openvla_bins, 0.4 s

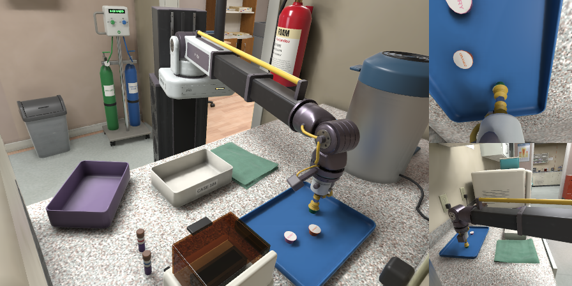R 237 155 647, -6 87 49, -69 -39 61, 40. Camera 1350, 6 -87 -49

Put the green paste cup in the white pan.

128 128 128 128 128 128 0
